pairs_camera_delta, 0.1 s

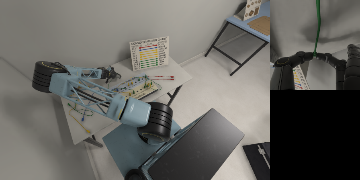R -194 -173 1211, 30 -13 95, -84 -51 19, 7, tips 0 -18 156, 30 110 169, 0 12 159, -30 103 172. Base. Head -37 58. Camera 972, 0 -53 -85

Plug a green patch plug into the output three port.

position x=+5 y=-28 z=-49 rotation rx=-1.0 ry=+0.4 rz=-0.3 grip=-7 thumb thumb_x=+0 thumb_y=+13 thumb_z=-7 index index_x=+0 index_y=-7 index_z=+4 middle middle_x=+0 middle_y=-21 middle_z=-13 ring ring_x=+0 ring_y=-6 ring_z=+3 | base forward=+0 left=+0 turn_left=+0.0
